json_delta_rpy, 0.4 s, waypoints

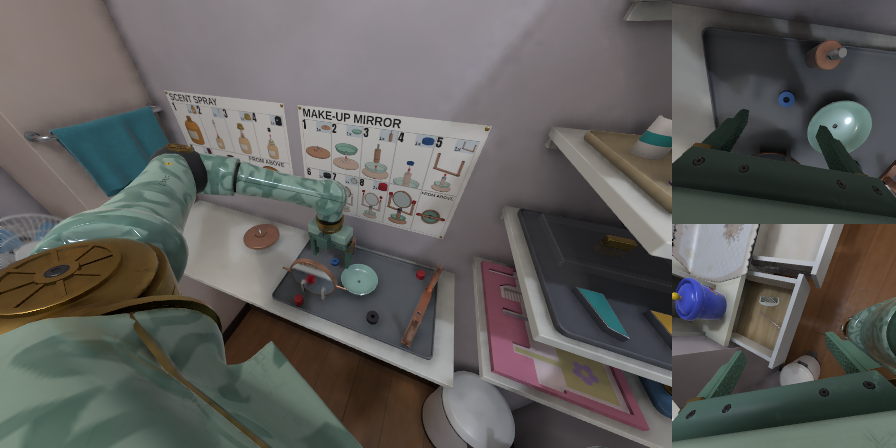R 262 -271 953, -4 -54 -84, -75 57 -33, 110. L 416 354 960, 1 0 -100, 23 -97 1, 94. Base. Head 42 41. Camera 106 56 1457, 56 51 -65, 67 -74 0

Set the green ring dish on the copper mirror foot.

{"right": {"position": {"x": -0.3, "y": 0.4, "z": 0.2}}, "left": {"position": {"x": 16.0, "y": -93.4, "z": 11.1}, "grip": 1.00}, "base": {"forward": -0.1, "left": 0.1, "turn_left": 0.0}, "head": {"pan": 0.0, "tilt": -0.2}}
